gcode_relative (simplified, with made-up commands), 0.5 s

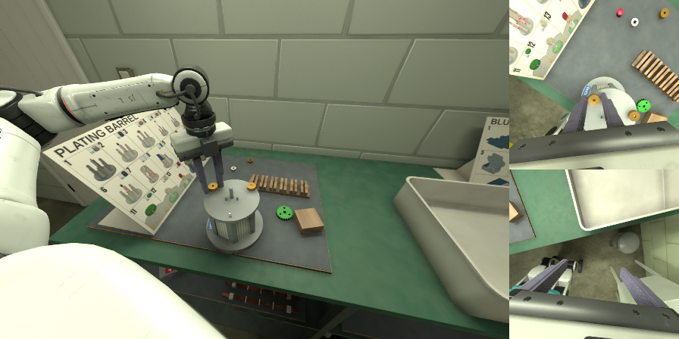R 384 -348 290, 0 0 -100, 0 -100 0, 128. L 375 332 161, 0 0 -100, 92 -39 0, 34. Head 32 38. Camera 143 46 490, 67 42 -62, 53 -85 0

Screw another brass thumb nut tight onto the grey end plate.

T2 G91 G1 X0.0 Y0.2 Z0.1 A0.0 B0.1 C56.6 S33.5
